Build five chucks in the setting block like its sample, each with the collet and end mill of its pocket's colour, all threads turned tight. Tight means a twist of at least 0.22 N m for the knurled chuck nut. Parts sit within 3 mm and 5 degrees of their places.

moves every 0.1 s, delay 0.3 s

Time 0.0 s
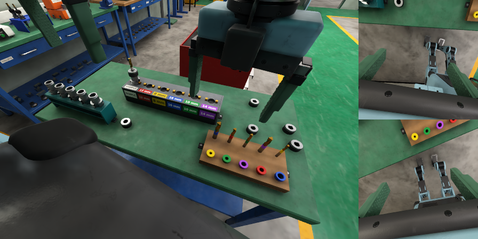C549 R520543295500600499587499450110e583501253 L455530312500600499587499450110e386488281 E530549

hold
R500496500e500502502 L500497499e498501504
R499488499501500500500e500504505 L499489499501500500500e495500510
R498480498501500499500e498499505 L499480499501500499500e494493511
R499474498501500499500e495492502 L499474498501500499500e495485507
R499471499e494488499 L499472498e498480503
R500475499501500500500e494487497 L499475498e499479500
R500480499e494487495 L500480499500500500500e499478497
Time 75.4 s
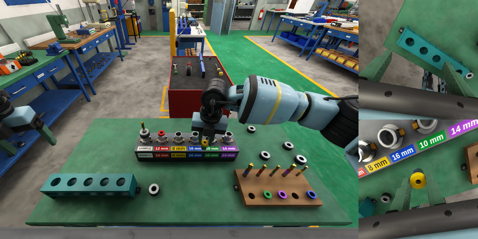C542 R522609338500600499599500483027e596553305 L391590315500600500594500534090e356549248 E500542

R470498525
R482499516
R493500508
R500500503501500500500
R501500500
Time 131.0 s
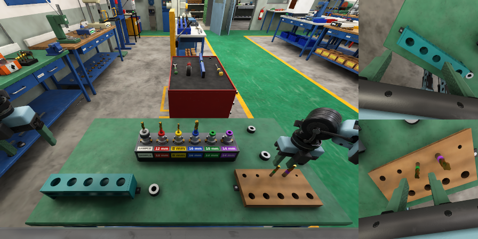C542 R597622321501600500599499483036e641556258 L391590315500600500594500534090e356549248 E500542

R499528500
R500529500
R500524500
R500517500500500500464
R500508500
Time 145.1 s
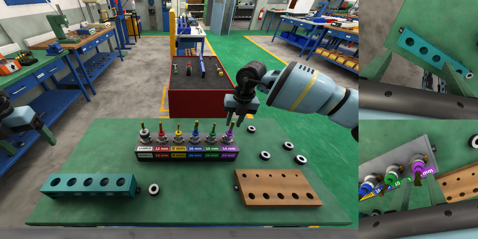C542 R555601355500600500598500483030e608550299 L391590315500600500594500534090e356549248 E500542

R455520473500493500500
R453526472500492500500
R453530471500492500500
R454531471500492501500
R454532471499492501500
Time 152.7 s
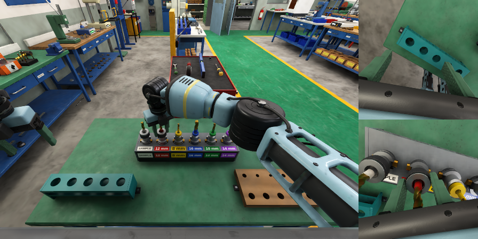C542 R481617355500600500592500538042e542557309 L391590315500600500594500534090e356549248 E500542

R500501499500558502500e502506500
R500501499500559502500
R500501500500559502500
R499501500499558501500
R499501500500558501500
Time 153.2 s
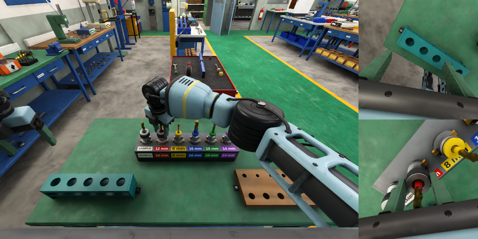C542 R481617355500600500569500428042e542559309 L391590315500600500594500534090e356549248 E500542

R500501499500558501500
R500501499500558502500
R500501499500558501500
R500501499500558501500
R499501499500558501500
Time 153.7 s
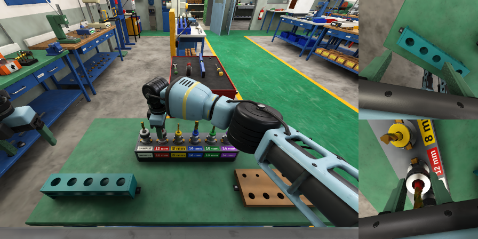C542 R481617355500600500477500403042e542560309 L391590315500600500594500534090e356549248 E500542

R499501499499558501500
R499501499499558501500
R499501499499558502500
R499501499500558502500
R499501500500558502500
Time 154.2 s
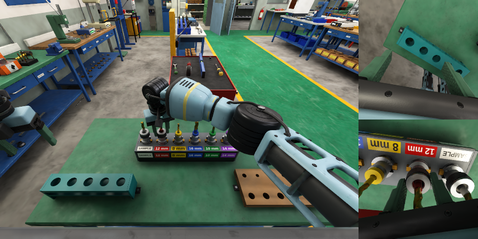C542 R481617355500600500403500476042e542561309 L391590315500600500594500534090e356549248 E500542

R499501500500557502500e500508499
R499501500500558502500
R499501500500558502500
R499501500500558502500
R499501500500554501500
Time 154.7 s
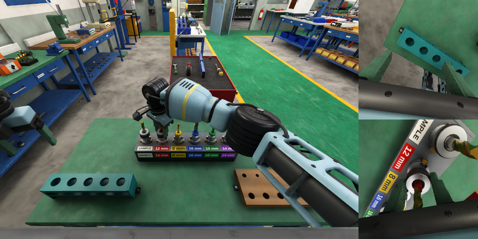C542 R481617355501600500434500575042e542563308 L391590315500600500594500534090e356549248 E500542

R499501500500534501500
R499501500500512501500
hold
hold
R500501500500492500511
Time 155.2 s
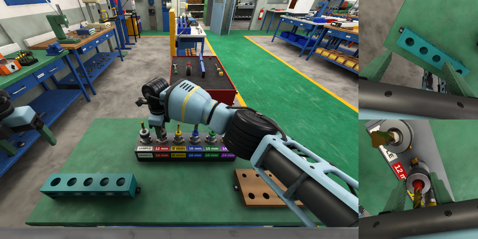C542 R481617355500600500522500598042e541564308 L391590315500600500594500534090e356549248 E500542

R500501500500482500500
R500500500501465500500
R501499500501449500500
R501500500501443499500
R500500500501442499500
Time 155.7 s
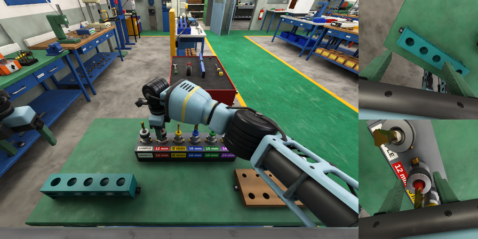C542 R481618355500600499511501599053e541564308 L391590315500600500594500534090e356549248 E500542

R499500500500442499500
R500500500500442499500
R500500500501441499500
R500500500501441499500
R500500500500442499500
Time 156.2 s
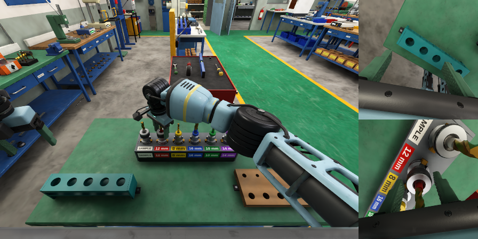C542 R481618355500600500421500561053e542562308 L391590315500600500594500534090e356549248 E500542

R500500500500442499500
R500499500500442500500
R500500500500442499500
R500500500501442499500
R500500500501441500500
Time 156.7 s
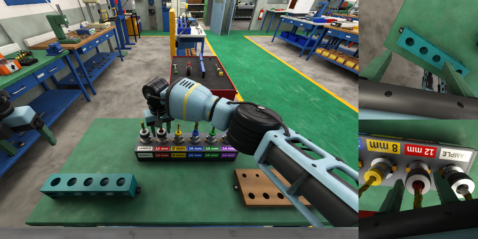C542 R481617355500600500410500456053e542560309 L391590315500600500594500534090e356549248 E500542

R501500500500442499500
R500500500500442499500
R499500500500441499500
R500500500501441499500
R500500500500442500500
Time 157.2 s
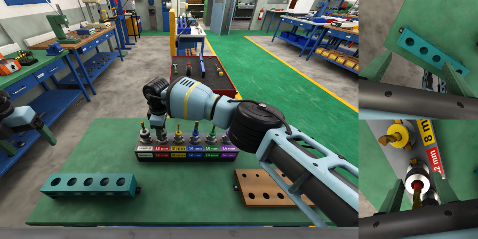C542 R481617355500600500498500400053e543559309 L391590315500600500594500534090e356549248 E500542

R501500500500442499500
R500500500501441499500
R500500500500447499481
R500500500500478500500
R500500500500512500500
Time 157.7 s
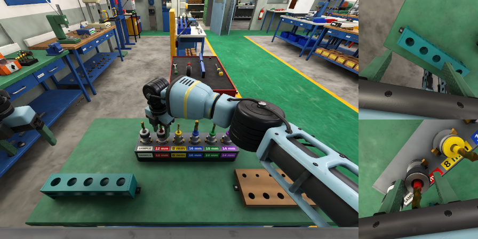C542 R481617355500600500588500453053e543558309 L391590315500600500594500534090e356549248 E500542

R500500500500538501500e500505500
R500500500499552501500
R500500500499557501500
R500500500500558501500
R500500500500558501500
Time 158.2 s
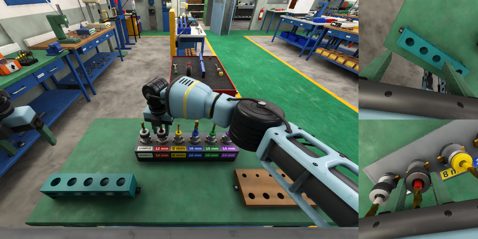C542 R481617355500600500595500469042e543558309 L391590315500600500594500534090e356549248 E500542

R500500500500558501500
R500501500500558501500
R500501499500558501500
R501501499500559501500
R501501499499558501500
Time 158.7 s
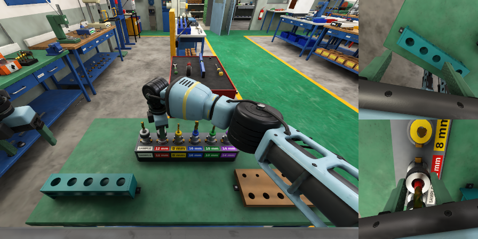C542 R481617355500600500506500400042e542559309 L391590315500600500594500534090e356549248 E500542

R500501499499558501500
R500501499499558501500
R500501499499558501500
R500501499499558501500
R499501499500558501500
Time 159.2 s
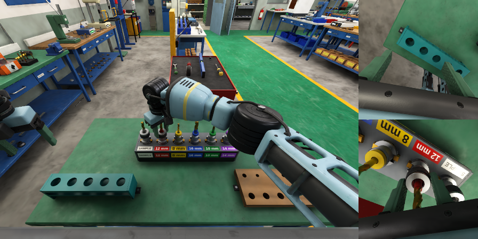C542 R481617356500600500420500440042e542560309 L391590315500600500594500534090e356549248 E500542

R499501499500558501500
R499501499499558502500e500507499
R499501499499558502500
R499501499500558501500
R499501499500558501500
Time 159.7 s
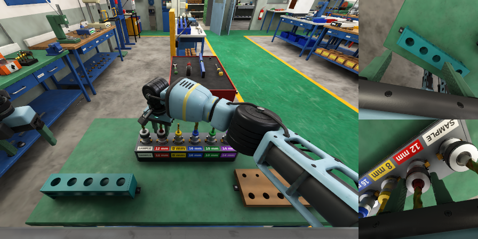C542 R481618356501600500410500544042e542561309 L391590316500600500594500534090e356549248 E500542

R499501499500558502500
R499501500500553502500
R499501500500533501500
R499501500500512500500
hold
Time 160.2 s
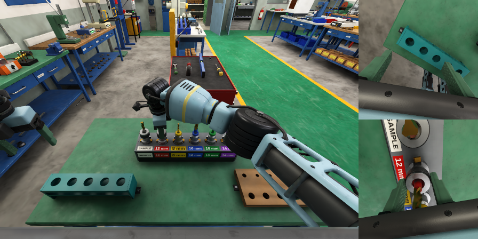C542 R481618355500600500498500600042e542564308 L391590316500600500594500534090e356549248 E500542

hold
R499500500500492500511
R499500500501482500500
R500500500501465500500
R501500500500449499500
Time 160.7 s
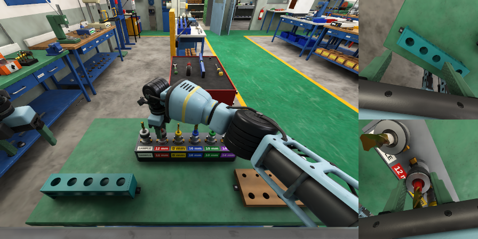C542 R481618355500600499526501597043e541564308 L391590316500600500594500534090e356549248 E500542

R500500500500442499500
R500500500501441499500
R500500500501441500500
R500500501500441499500
R500500500500441499500
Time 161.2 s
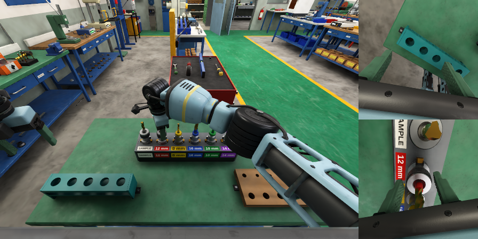C542 R481618355500600500457500590053e542563308 L391590316500600500594500534090e356549248 E500542

R500500500501441499500
R501500500501442499500
R500499500500442499500
R500500500500441499500
R499501500500441500500
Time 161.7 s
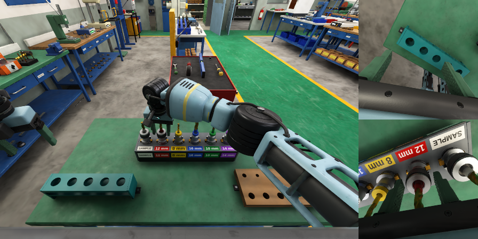C542 R481618355500600500400500501053e542561309 L391590316500600500594500534090e356549248 E500542

R500500500500441500500
R501499500501441499500
R500500500501441499500
R500500500500442499500
R500500500500441499500
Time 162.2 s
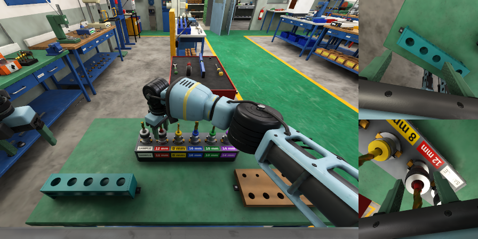C542 R481618355500600500454499411053e543560309 L391590316500600500594500534090e356549248 E500542

R500500500500441499500
R500500500500441499500
R500500500500441500500
R500500500501442500500
R500500500501448499480
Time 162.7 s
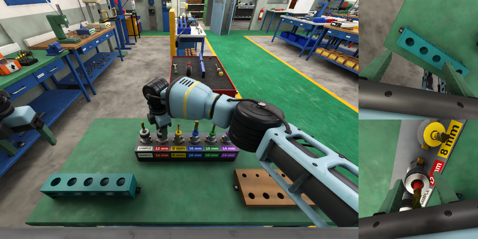C542 R481618355500600500559500419053e542558309 L391590316500600500594500534090e356549248 E500542

R500500500500477499500
R500500500499511500500e499504500
R500500500499538501500
R500500500500552501500
R500500500500557501500
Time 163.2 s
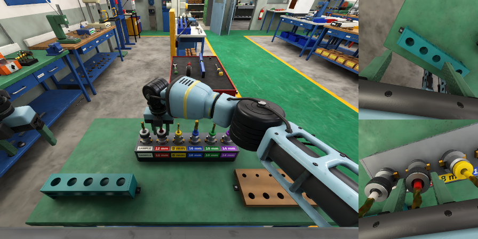C542 R481618355500600500600500495042e542558309 L391590316500600500594500534090e356549248 E500542

R500501500500558501500
R500501500500558501500
R500501500500558501500
R501501500499558501500
R501501499499559501500
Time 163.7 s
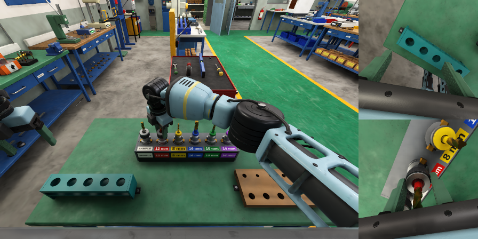C542 R481617355500600500557500418042e542559309 L391590315500600500594500534090e356549248 E500542

R501501499500559501500
R501501499499558500500
R500501499499558501500
R500501499499558501500
R500501498499558501500
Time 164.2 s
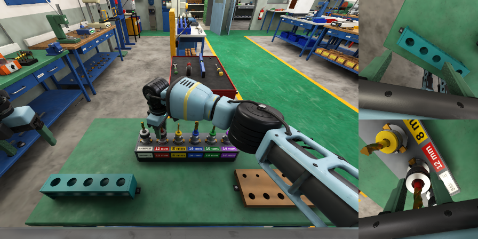C542 R481618355499600500453500412042e543560309 L391590315500600500594500534090e356549248 E500542

R500501498499558501500e499507499
R500501499499558501500
R499501499499558502500
R499501499500558502500
R499501499500558502500
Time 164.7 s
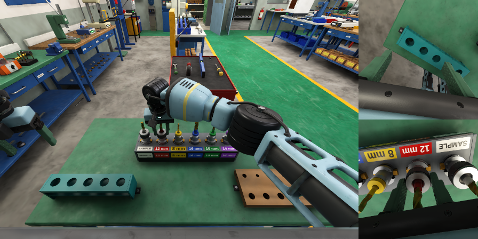C542 R481618355500600500400500501042e542561308 L391590315500600500594500534090e356549248 E500542

R499501499500558501500
R499501500499558501500
R499501500500558502500
R499501500500553501500
R499501500500533501500
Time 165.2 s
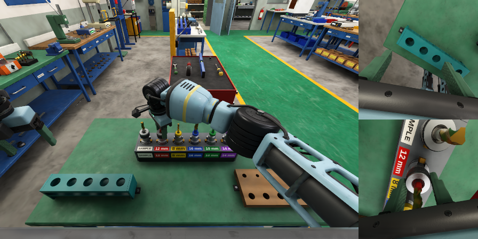C542 R481618355501600500466500594042e542563308 L391590315500600500594500534090e356549248 E500542

R499501500501512501500
hold
R499501500500500500500
hold
hold
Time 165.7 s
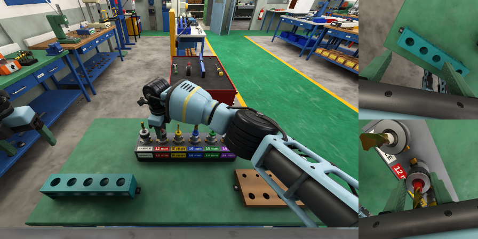C542 R481618355500600500527500596042e542564308 L391590315500600500594500534090e356549248 E500542

R499501500501492500511
R499501500501482500500
R500500500500465499500
R501499500500449499500
R500499500501442499500
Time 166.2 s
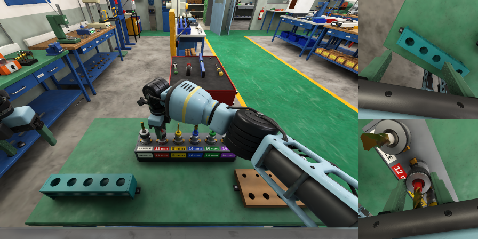C542 R481618355500600500523500597050e542564308 L391590315500600500594500534090e356549248 E500542

R501500500501441499500
R500500500500441499500
R500500500500442499500
R499500500500441499500
R500500500501441499500
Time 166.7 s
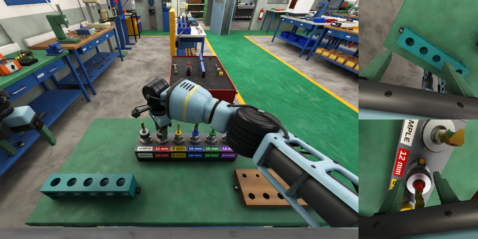C542 R481618355500600500438500578053e542563308 L391590315500600500594500534090e356549248 E500542

R500500500501441500500
R500500500500441500500
R500500500500441499500
R500500500500442499500
R500500500501441499500
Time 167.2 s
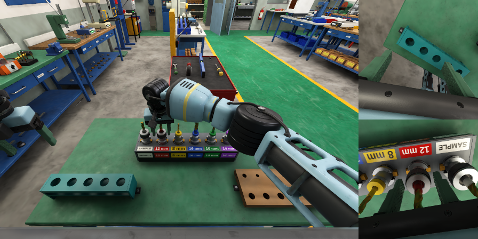C542 R481618355500600500402500479053e543561309 L391590315500600500594500534090e356549248 E500542

R500500500501441499500
R500500500500441499500
R500500500500441499500
R500500500500442499500
R500500500500441500500
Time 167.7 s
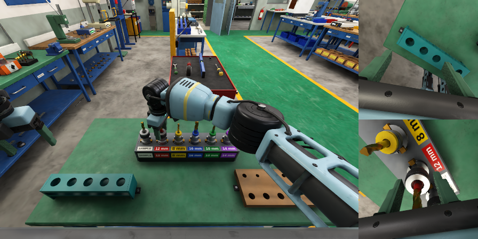C542 R481618355500600500475500403053e543559309 L391590315500600500594500534090e356549248 E500542

R500500500500441500500
R501500500501442499500
R500500500501442499500
R500500500500447499481
R500500500500477500500
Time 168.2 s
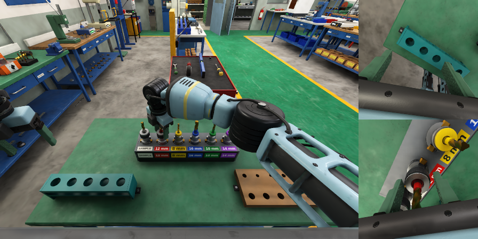C542 R481618355500600500576500435053e543558309 L391590315500600500594500534090e356549248 E500542

R500500500500511500500
R500500500500536500500e499505499
R500500500499549501500
R500500500499554501500
R500500500500555501500
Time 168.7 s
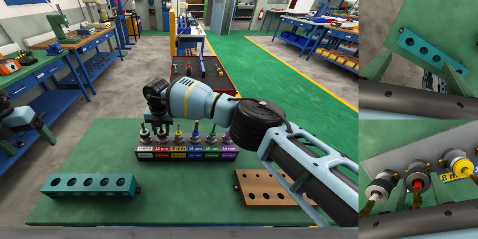C542 R481618355500600500599500486043e543558309 L391590315500600500594500534090e356549248 E500542

R501500499500555501500
R501500499500555501500
R501501499499555501500
R500501499499555501500
R500501499499555501500
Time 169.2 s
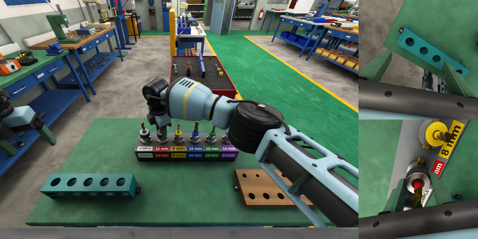C542 R481618355500600500543500410043e543559309 L391590315500600500594500534090e356549248 E500542

R500501499499555501500
R501501499499555501500
R500501499499555501500
R500501498499555501500
R500501498499554501500
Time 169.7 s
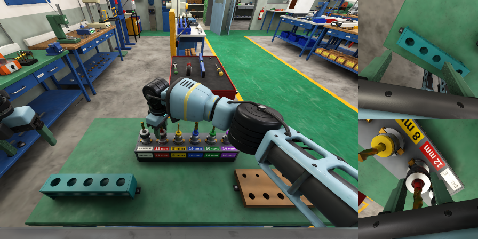C542 R481618355499600500444500417043e543560309 L391590315500600500594500534090e356549248 E500542

R500501498499554501500
R499501498499555501500
R499501498499555501500
R499501499499554502500
R500501499499555501500
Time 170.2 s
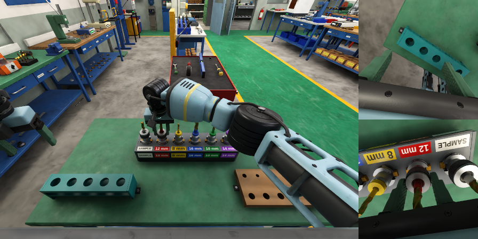C542 R481618355500600501400500505043e543561309 L391590315500600500594500534090e356549248 E500542

R500501500499556501500
R500501500500556501500e500507499
R501500500500551501500
R500500500500533501500
hold
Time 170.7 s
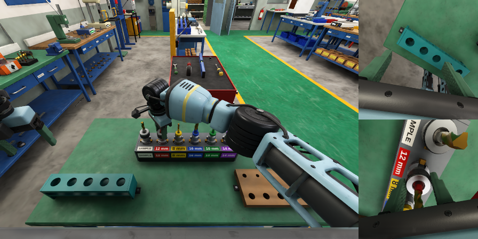C542 R481618355500600499453500588042e542563308 L391590315500600500594500534090e356549248 E500542

R500500499500503500500
hold
R500500499500504500500
R500500499500518500500
R500500499500530500500
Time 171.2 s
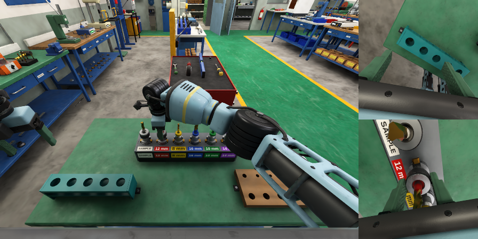C542 R481618355500600500500500600042e542564308 L391590315500600500594500534090e356549248 E500542

R500500499500522501500
hold
hold
R500500500500493499511
R500500500500483499500
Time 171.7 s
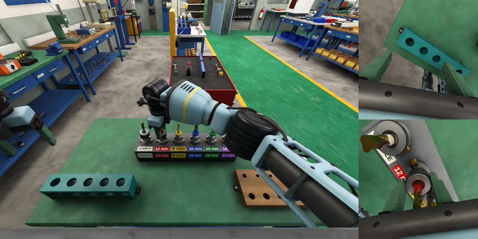C542 R481618355500600500529500596042e542565308 L391590315500600500594500534090e356549248 E500542

R500500500500467500500
R500500500500452499500
R500500500500445499500
R499500500501443499500
R500500500501444499500
